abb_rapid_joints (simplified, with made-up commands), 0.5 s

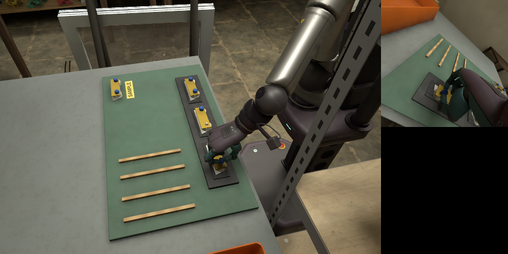R joints -28 12 10 114 -48 32 74, 458 228 52, 0 0 -100, 100 0 0, 4, tips 18 33 106, 18 60 108, 6 44 66, -10 42 59, -22 41 53. Torso joints 507. Base. Camera 655 669 737, -15 -65 -75, -97 23 1
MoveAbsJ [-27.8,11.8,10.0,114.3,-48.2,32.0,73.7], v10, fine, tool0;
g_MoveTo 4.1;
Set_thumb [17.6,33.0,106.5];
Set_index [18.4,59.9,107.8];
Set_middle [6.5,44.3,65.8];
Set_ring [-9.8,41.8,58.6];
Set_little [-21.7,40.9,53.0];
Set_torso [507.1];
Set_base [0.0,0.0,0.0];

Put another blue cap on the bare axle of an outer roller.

MoveAbsJ [-28.3,12.5,9.6,114.7,-49.5,31.4,75.4], v20, fine, tool0;
g_MoveTo 0.0;
Set_thumb [18.1,35.3,105.4];
Set_index [18.9,56.8,106.5];
Set_middle [6.5,44.4,65.8];
Set_ring [-9.9,41.7,58.6];
Set_little [-21.0,40.1,53.8];
